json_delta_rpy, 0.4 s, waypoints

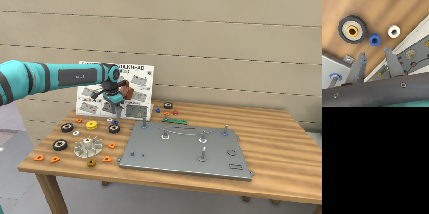R 679 7 67, 8 -3 -100, 34 94 0, 36. Camera 29 -547 595, 78 36 -50, 44 -90 4

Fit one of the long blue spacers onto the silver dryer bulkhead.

{"arm": {"position": {"x": -9.8, "y": 4.1, "z": -16.8}, "rotation": {"roll": -0.9, "pitch": -2.9, "yaw": 19.9}}}
